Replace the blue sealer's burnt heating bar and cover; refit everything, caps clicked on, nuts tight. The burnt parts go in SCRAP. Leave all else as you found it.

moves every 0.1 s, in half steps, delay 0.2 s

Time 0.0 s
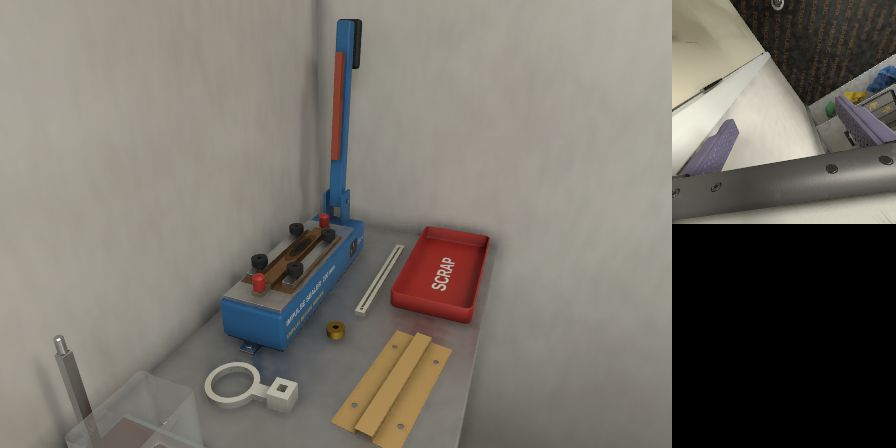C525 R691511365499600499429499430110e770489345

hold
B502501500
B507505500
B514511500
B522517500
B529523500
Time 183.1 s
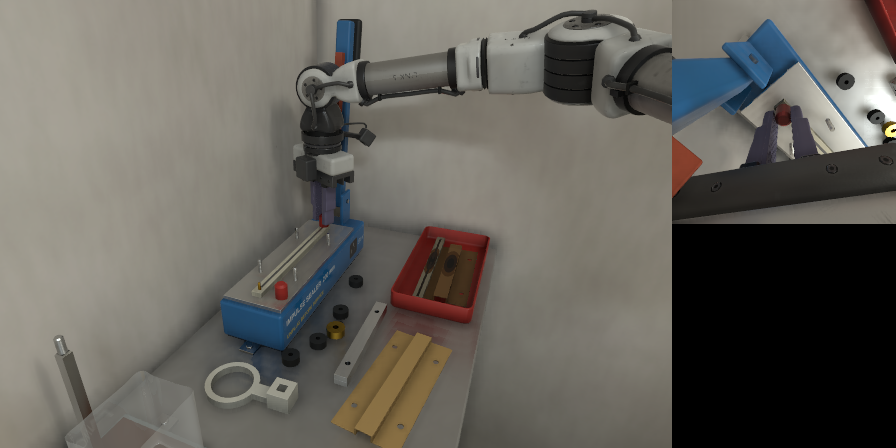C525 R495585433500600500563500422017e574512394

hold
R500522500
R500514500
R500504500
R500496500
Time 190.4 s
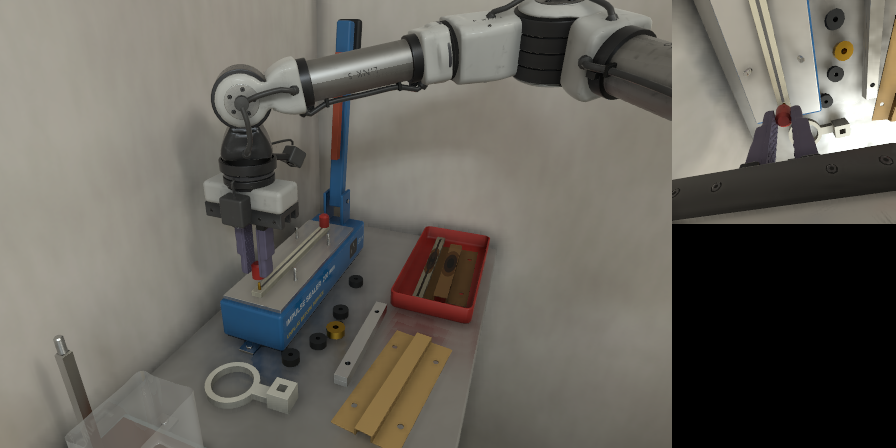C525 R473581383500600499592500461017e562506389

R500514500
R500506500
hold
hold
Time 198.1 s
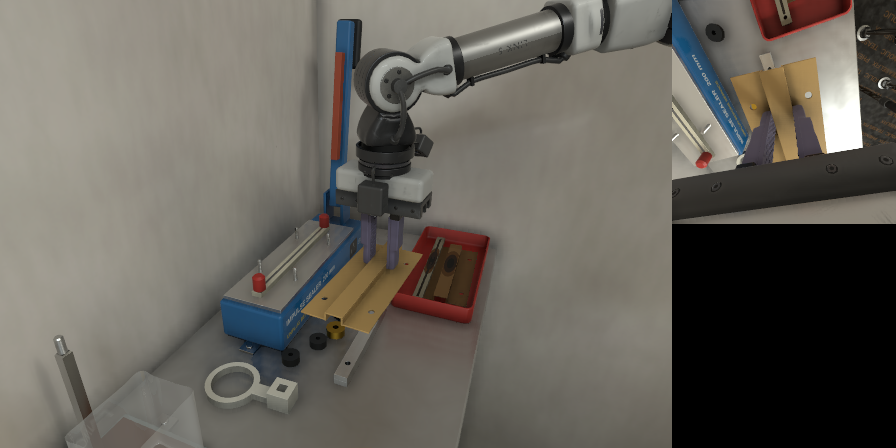C525 R512575385501600499589499455022e599497391

R435492588501494502500
R435492588
R435494588501494502500
R439504583
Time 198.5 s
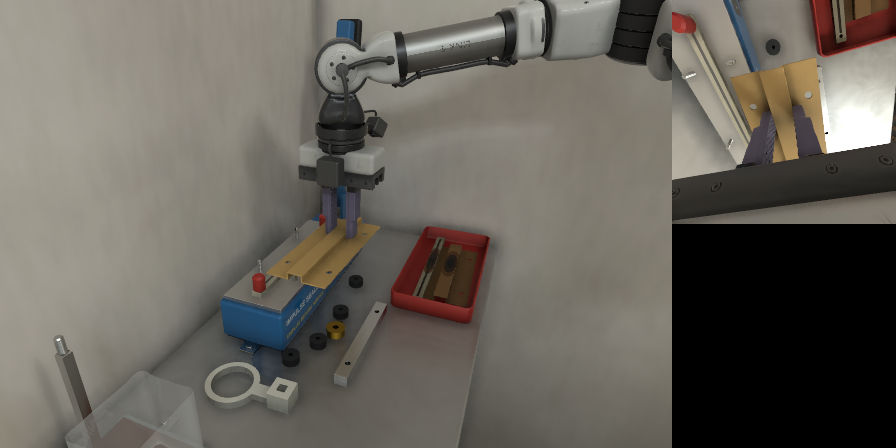C525 R499573403500600498591499458022e587501393

R448518572503496500500
R468532548
R485538523503498500500
R496528505
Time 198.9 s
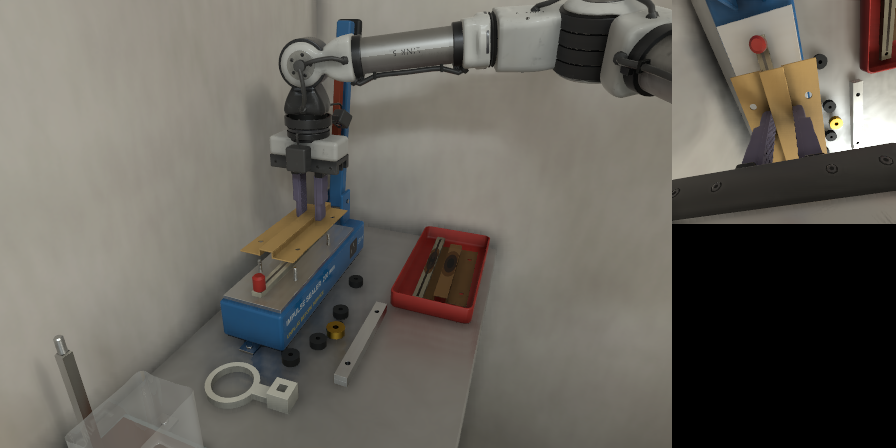C525 R489576417501600499592499460022e574507393

hold
R500500500
hold
hold
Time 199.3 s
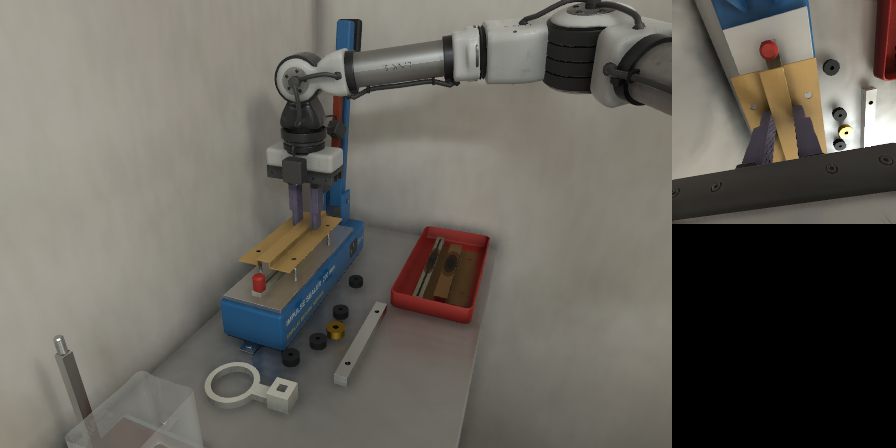C525 R488580418500600500592500461022e574509393

R500510500
R500520500499500498500
R502524499
R500518500
R500510500
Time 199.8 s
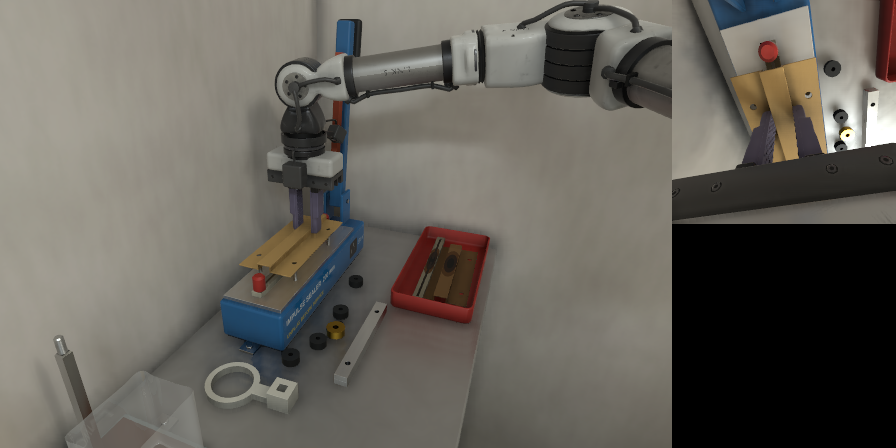C525 R488583418501600499592499461022e573510393

R500504500
hold
hold
hold
R500508500
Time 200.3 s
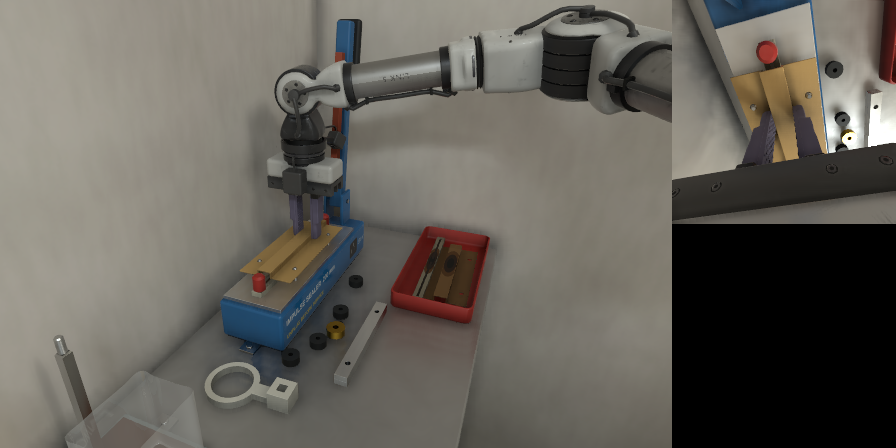C525 R488584418501600499592499461022e573511393

R500518500
R500524500
R500520500
R500512500
hold
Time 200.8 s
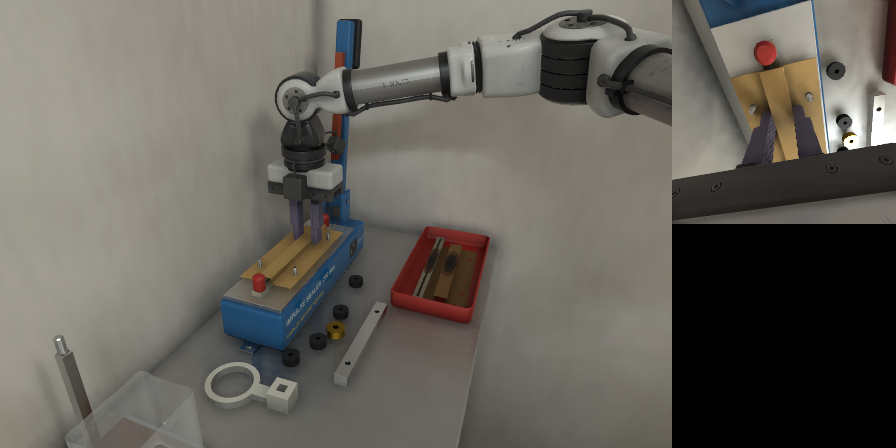C525 R488588418501600499592499461022e573513393

hold
hold
R500502500500500500510
R500502500500500500508
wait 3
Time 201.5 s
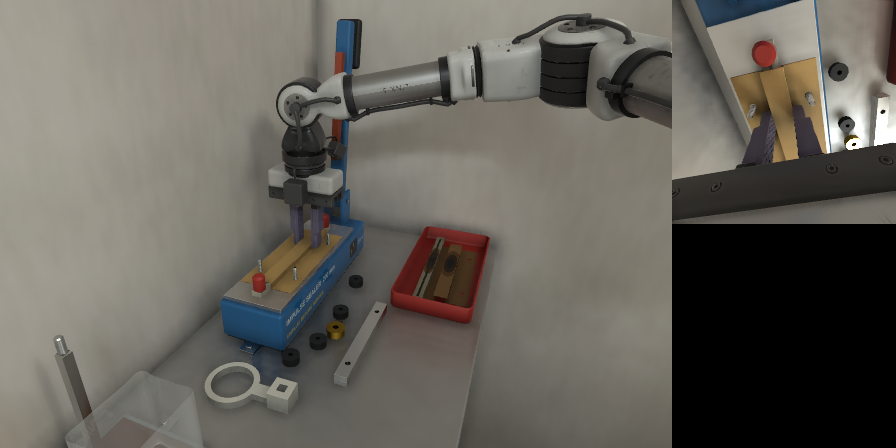C525 R488589418501600499592499461022e573513393

hold
hold
hold
R500480500
R503462498500500500495
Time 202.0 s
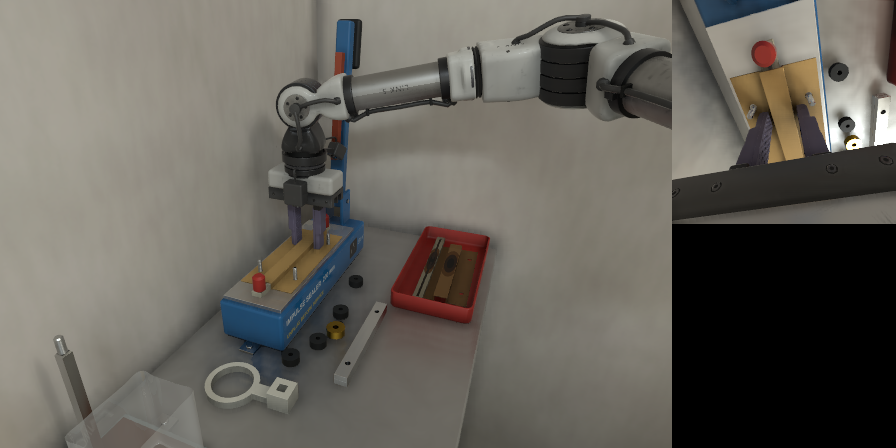C525 R488589418501600499592499461030e573513393

R516448481
R532454459
R551474437
R562498421
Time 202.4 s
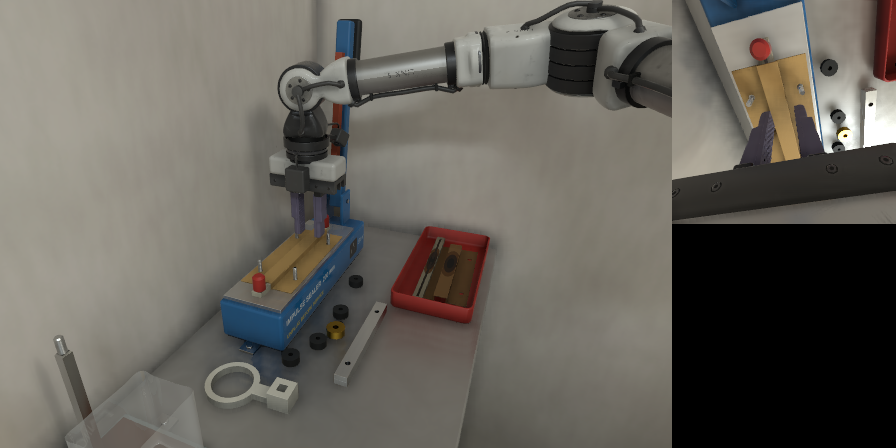C525 R491580414501600500592499460025e578507393

R567514415
R569518414e570492499
R565528416
R560542425
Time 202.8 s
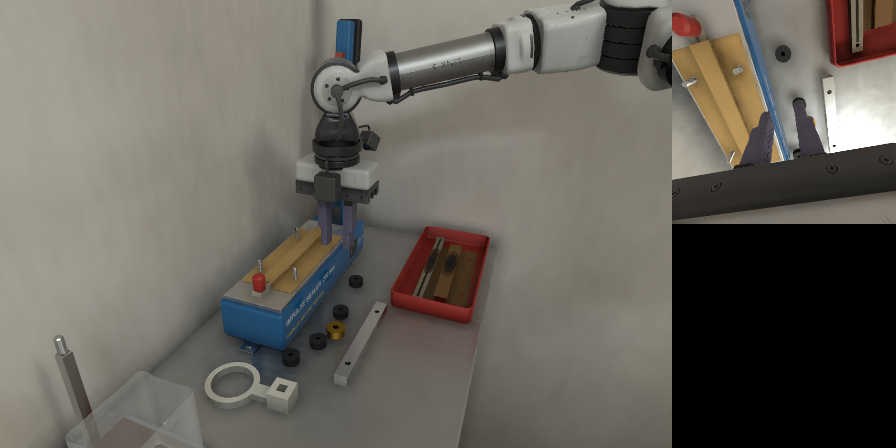C525 R504581398500600500592500461025e592503393

R542562445
R526578467
R511572487
R503552498
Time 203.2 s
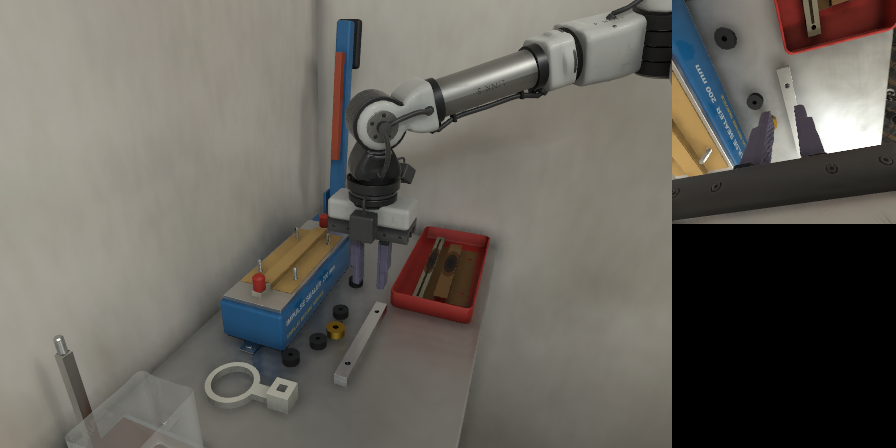C525 R513592386500600500592500460025e599506393

R500526500
hold
hold
hold
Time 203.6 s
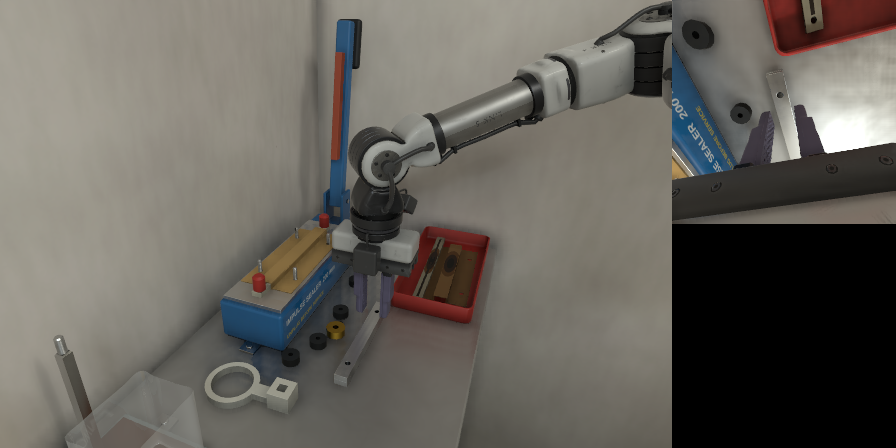C525 R513599386500600499592499460025e598510394

R500510503
R500520503
R501524502
R500518500
R500510500
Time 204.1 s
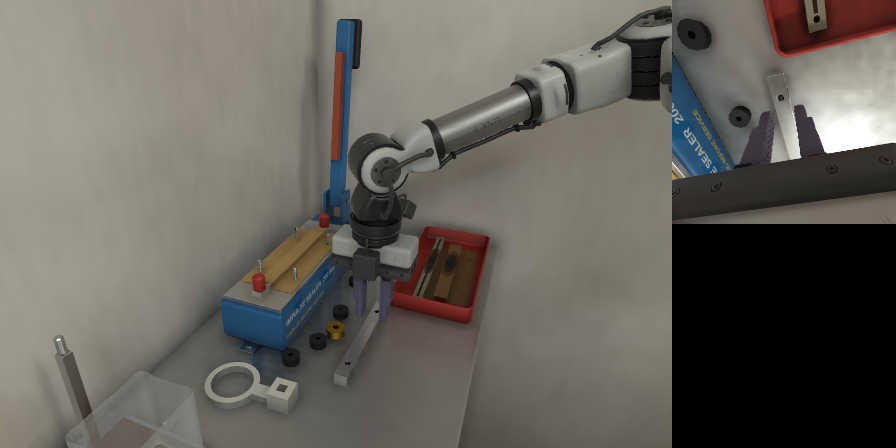C525 R513602386500600499592499461025e597511394

R500504500
hold
R500500500500500500484
hold
hold
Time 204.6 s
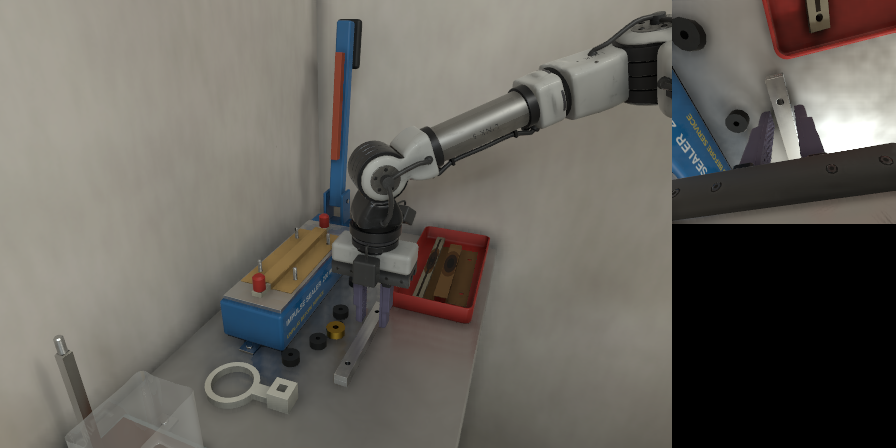C525 R513604386500600499592499461025e597512395

hold
hold
hold
hold
hold
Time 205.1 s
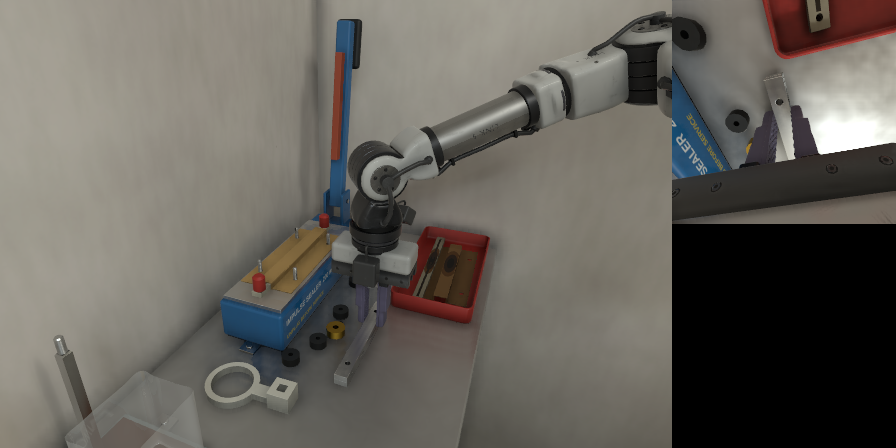C525 R513604386500600499592499461017e597512395

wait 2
R500486500
R500470500
R500444500
R500424500
R494404505
R484398516
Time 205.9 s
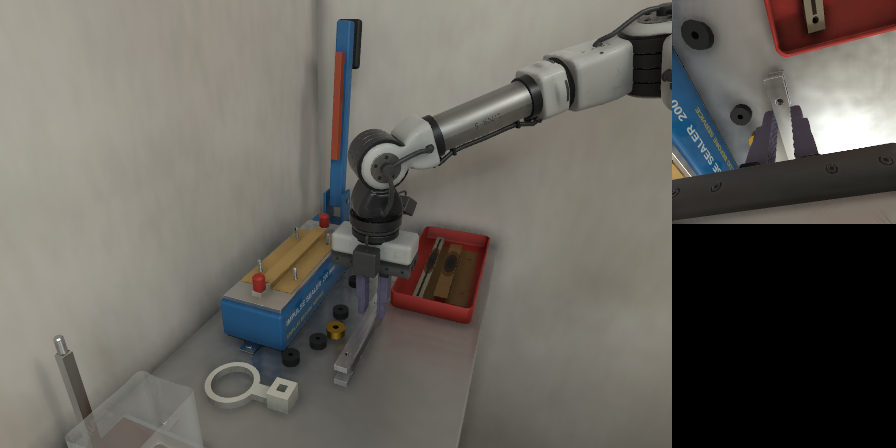C525 R513596386500600500592499461017e598507394

R462416540
R441444562
R424470576
R419482583
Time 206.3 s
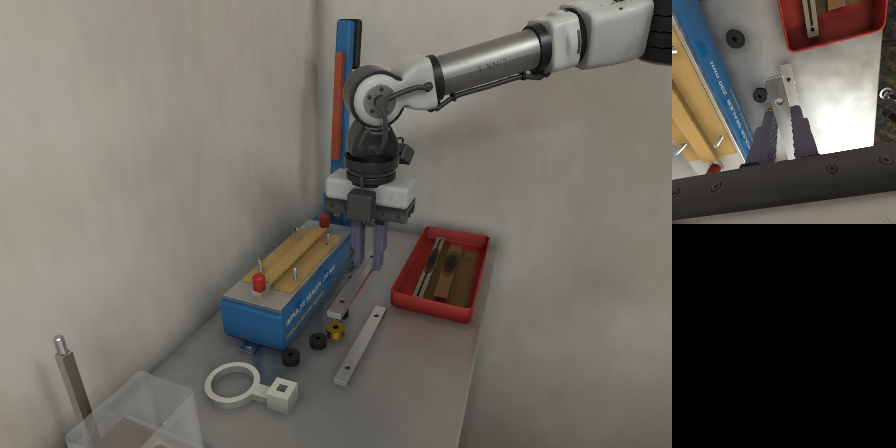C525 R509578391500600499592499461017e594500392

R420488584
R422490583501500502500
R425500581
R432512571
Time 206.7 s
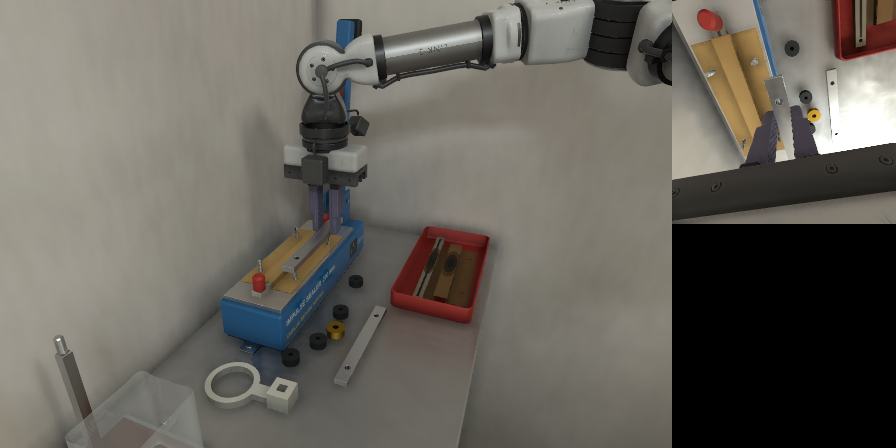C525 R493574408501600498592498461017e578504393

R455528550
R479538525
R494528509
hold
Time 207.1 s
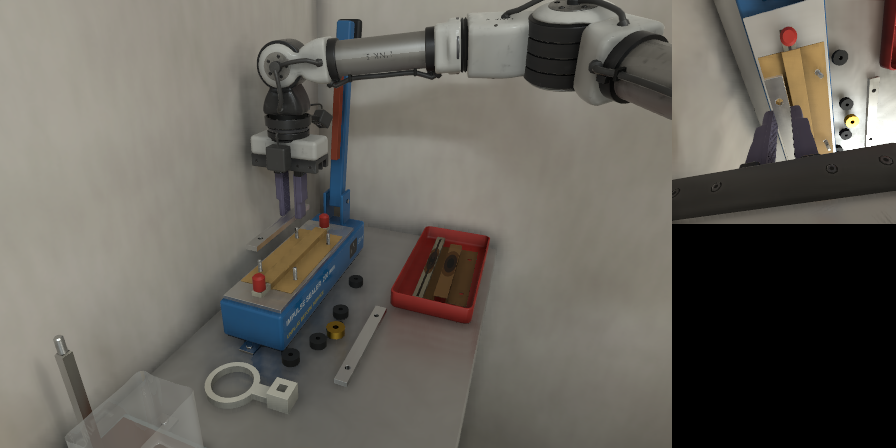C525 R481578420501600498592499461017e565509391

hold
hold
R501508502
R501516502
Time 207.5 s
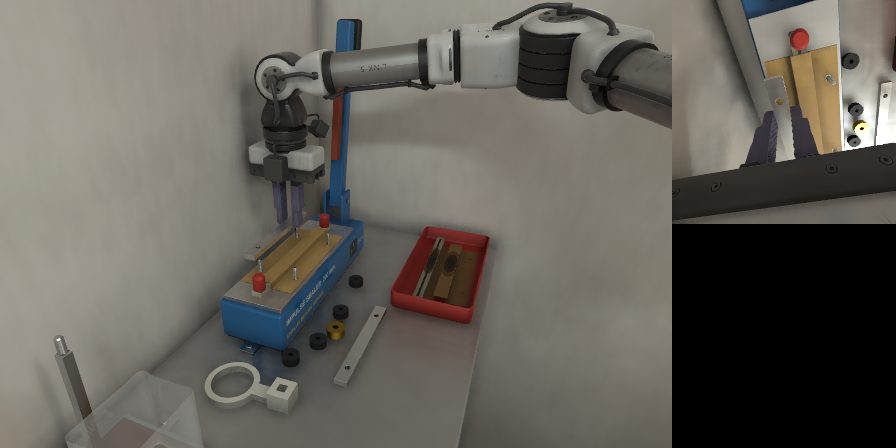C525 R481580421500600499592499461017e565510391

R501522502
R501518502
R500512500
hold
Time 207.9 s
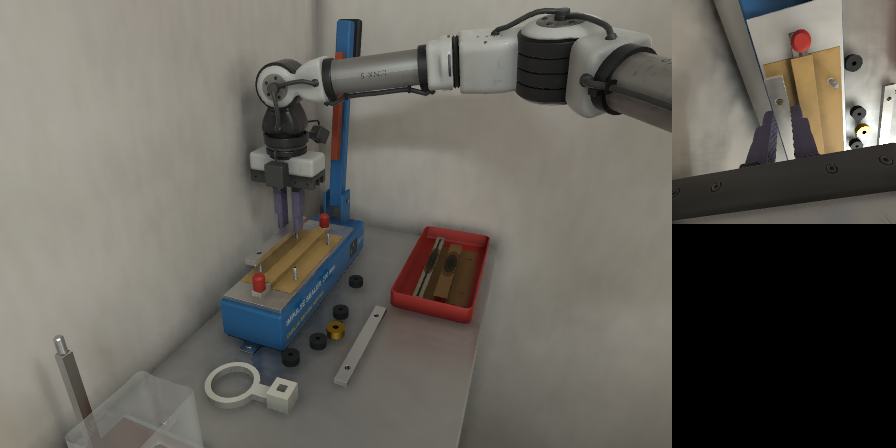C525 R481584421501600499592499461017e565512391

hold
hold
hold
R500506500
R498514501
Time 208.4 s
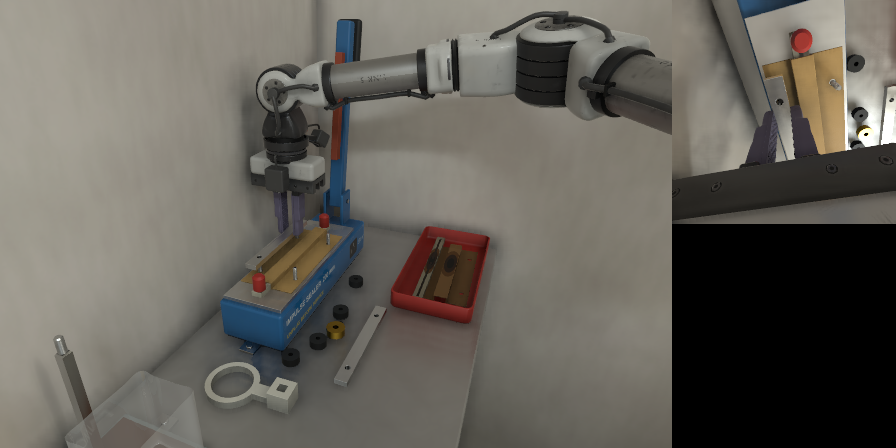C525 R481584421501600499592499461017e565512391

R498520501
R497518502
R497512502
hold
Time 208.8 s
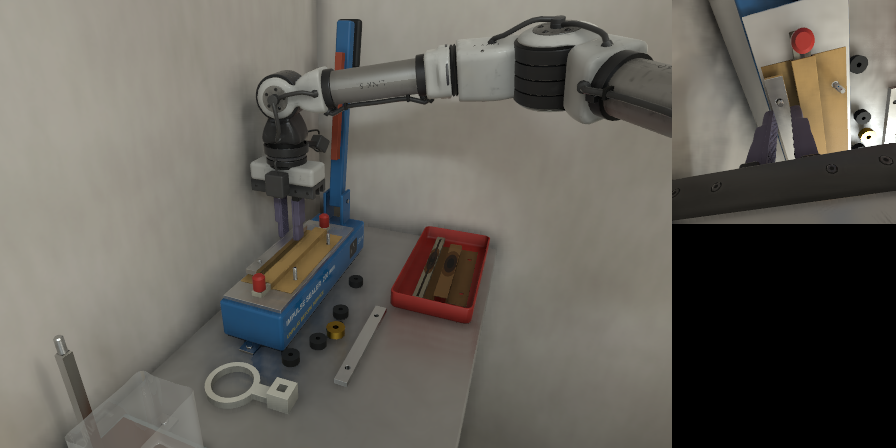C525 R481588421501600499592499460017e564514391

hold
R497502502501498502510
R497502502501498502504
R498500501
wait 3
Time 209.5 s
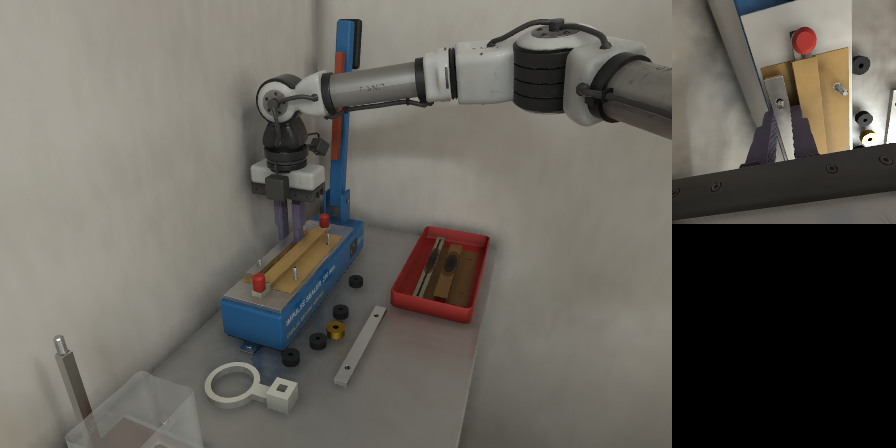C525 R481588421500600499592500461026e564514391

hold
hold
hold
hold
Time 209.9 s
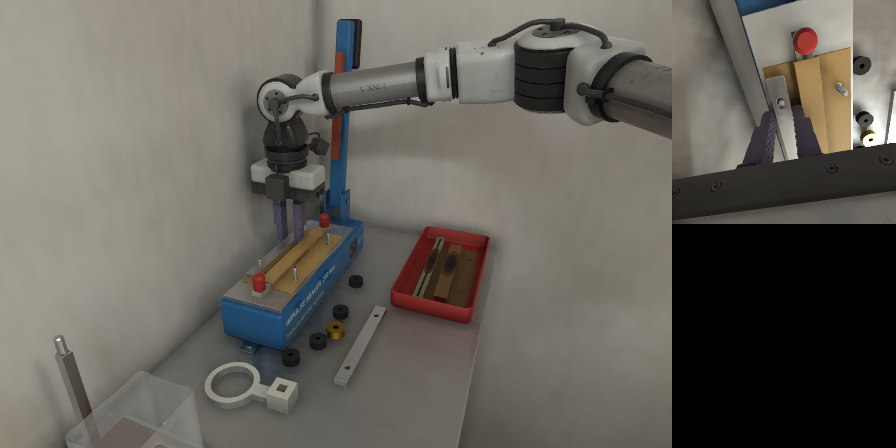C525 R481588421500600499592499461021e565514392

R500482500
R502464496500500500504
R516450484
R533454464
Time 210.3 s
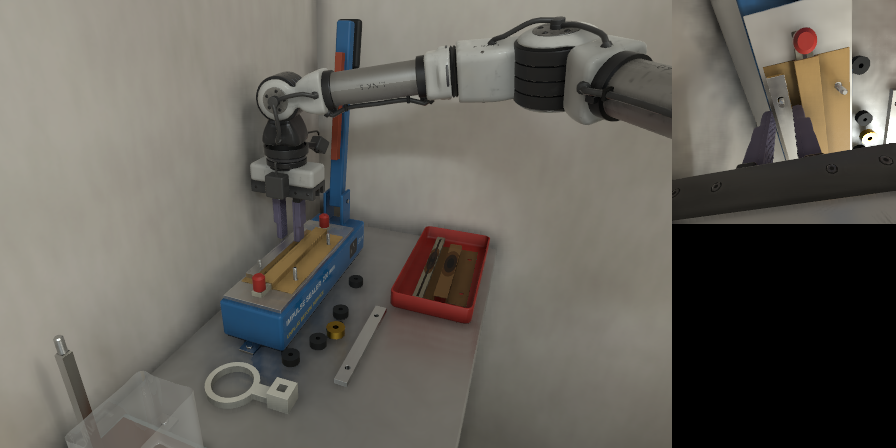C525 R481585421500600499592500461021e565512391

R553474447e569472510
R564498432e579482510
R572514426
R573518423
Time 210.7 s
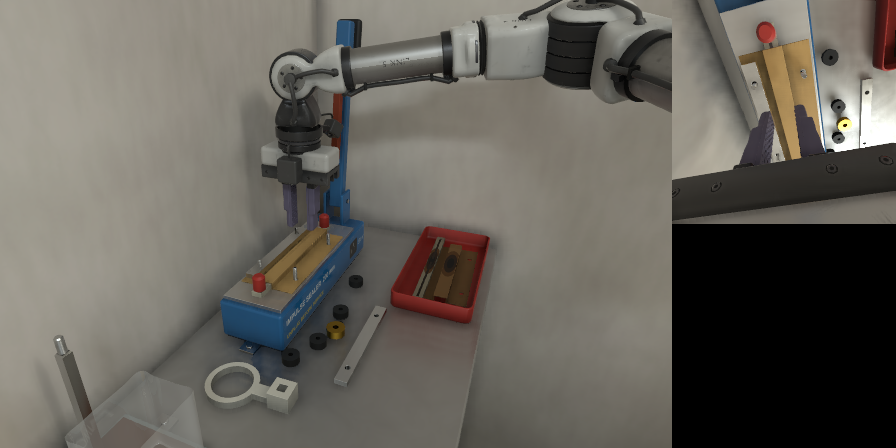C525 R490579411500600500592500461025e577507393

R573520423
R573522423
R569536428
R561550437
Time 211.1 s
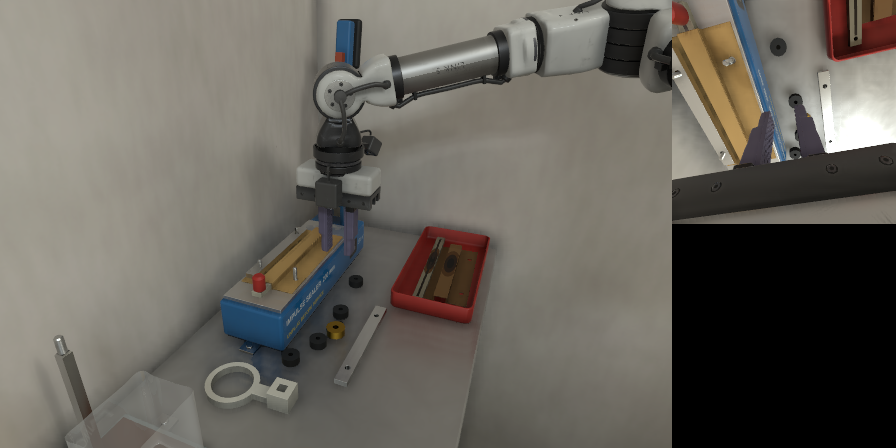C525 R505582396500600500592500461025e592503393

R540568456
R521576478
R507570493
R502550499
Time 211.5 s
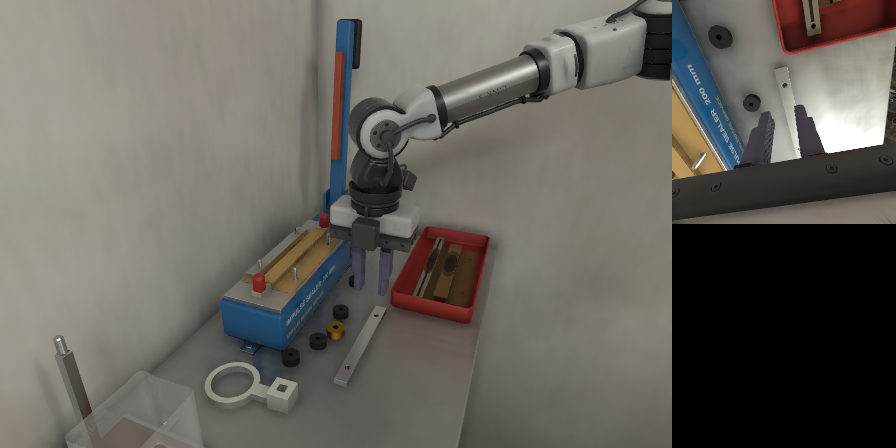C525 R513594386500600500592500461025e598507393

R500526500
hold
hold
hold
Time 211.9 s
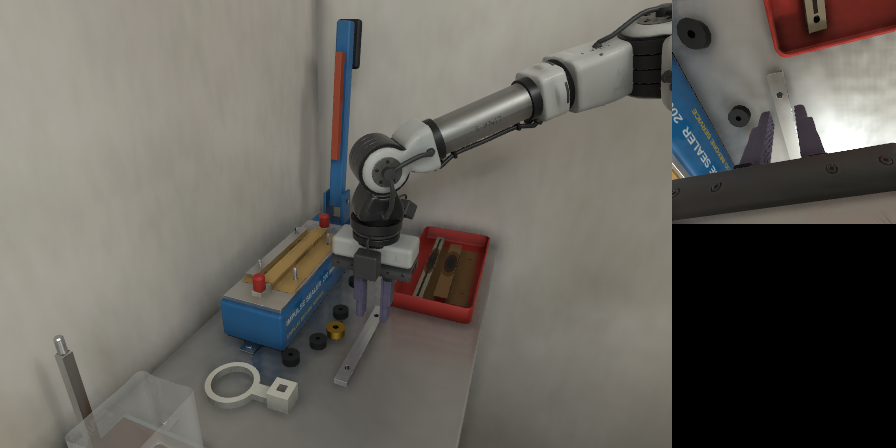C525 R514601386500600499592500461025e597510394

R500510500
R500520500
R500524500
R498518501
hold
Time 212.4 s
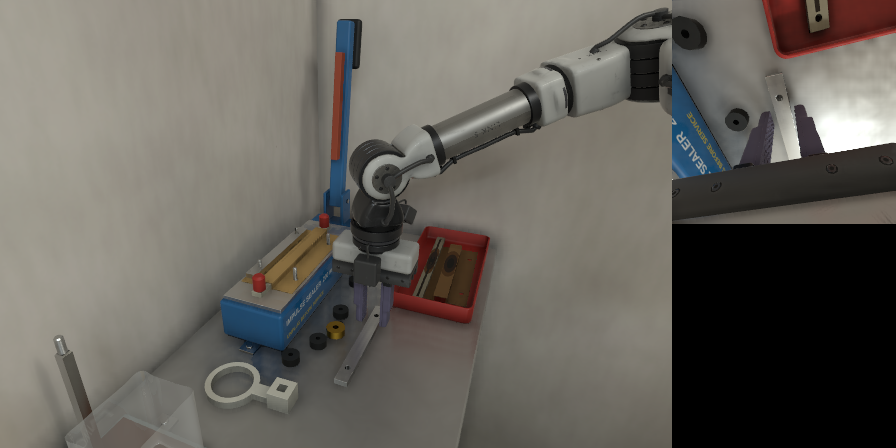C525 R513604386500600499592500461025e597512394

R500504500
hold
R500500500500500500484
hold
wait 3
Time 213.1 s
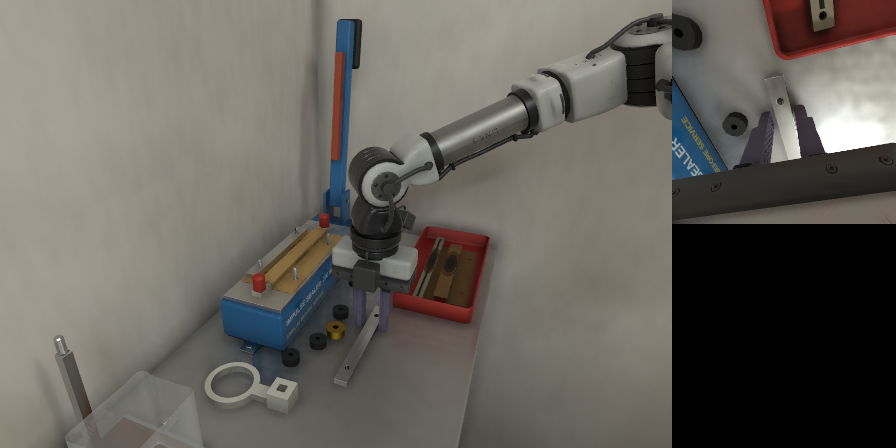C525 R513606386500600499592500461025e596513395

hold
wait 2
R500486500
R500470500
R500442500
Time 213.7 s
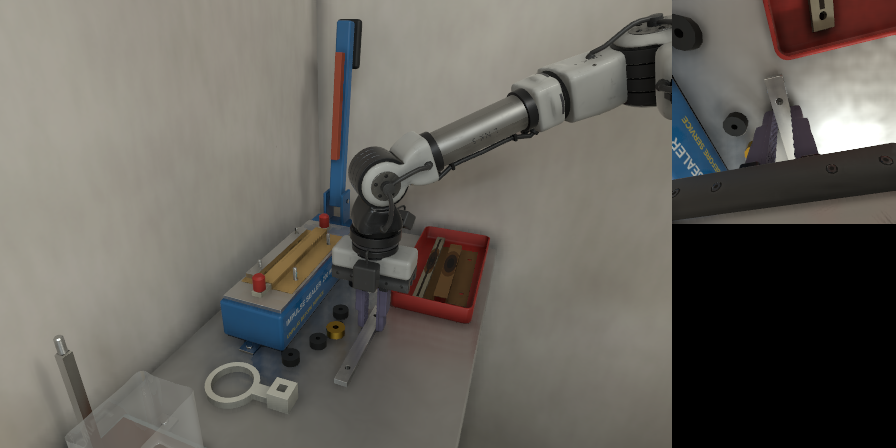C525 R513606386500600499592500461017e597512395

R500420500
R498402504e515456490
R491398511
R475410537
